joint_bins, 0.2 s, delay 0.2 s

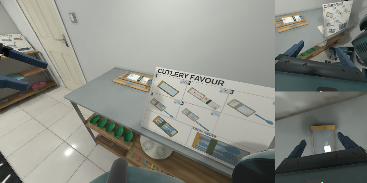R joints -15 123 -39 75 -52 57 96, 262 -716 54, -16 -21 -96, -80 60 1, 107. L joints 66 65 -19 112 -56 90 -22, 376 219 320, 18 -78 -60, -98 -21 -2, 110. Torso joints 263. Base. Head -9 37. Camera 115 -14 425, 79 -13 -60, -16 -99 0

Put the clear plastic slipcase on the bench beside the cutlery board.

128 128 128 129 131 128 134 249 128 128 128 128 128 128 128 255 128 128 128 128 128 128
